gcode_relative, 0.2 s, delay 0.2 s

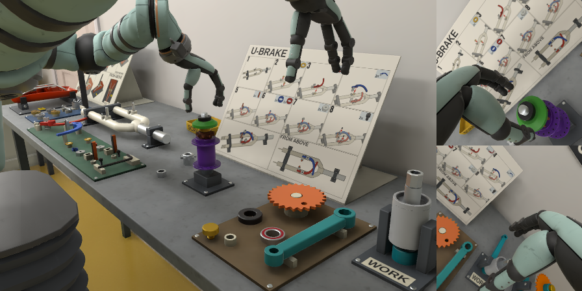R 451 -351 1111, 0 0 -100, 100 0 0, 81, tips 13 -10 103, 18 89 104, 3 90 105. L 487 -26 1004, -1 1 -100, -100 -3 1, 62, tips 13 -2 104, 20 -76 105, 6 -77 105. Base. Camera 8 -720 1203, 56 76 -33, 80 -60 -4

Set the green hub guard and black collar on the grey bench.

T1 G91 G1 X-0.1 Y0.3 Z0.1
T2 G91 G1 X0.3 Y-0.4 Z-9.8 A0.0 B0.0 C0.0 S60.1
T2 M100 (thumb) 0.0 -2.2 0.0
T2 M100 (index) 0.0 1.2 0.0
